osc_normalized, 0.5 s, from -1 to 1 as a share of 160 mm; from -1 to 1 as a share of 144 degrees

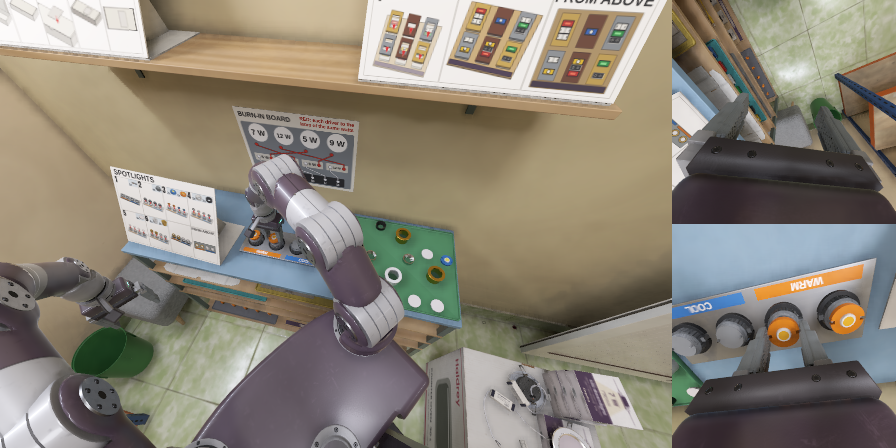R 530 -216 69, -1 0 -100, 83 55 -1, 42. L 536 229 130, 0 0 -100, 0 100 0, 94. Base. Head -42 53. Camera -1 -50 813, 45 -41 -80, -67 -74 0

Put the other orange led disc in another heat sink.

[0.011, -0.012, -0.031, 0.000, 0.000, 0.000, 0.24, 0.000, 0.000, 0.000, 0.000, 0.000, 0.000, -1.00, 0.000, 0.000, 0.000, 0.000, 0.000]
